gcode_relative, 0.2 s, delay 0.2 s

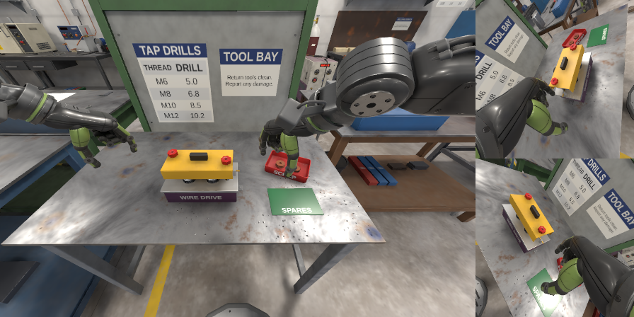R 390 -86 1074, 1 0 -100, 86 50 1, 49, tips 15 3 124, 15 90 125, 6 44 74, -10 40 66, -21 39 60. L 418 307 1069, 1 -1 -100, -69 72 -1, 45, tips 15 -6 124, 15 -88 125, 6 -44 74, -10 -40 66, -21 -40 59. Base. Head 0 40. Camera 106 1 1319, 77 0 -64, 0 -100 0

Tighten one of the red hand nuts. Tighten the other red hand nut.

T2 G91 G1 X-9.9 Y9.3 Z2.8 A0.1 B-0.1 C5.7 S49.3
T2 M100 (index) 0.0 -1.3 0.1
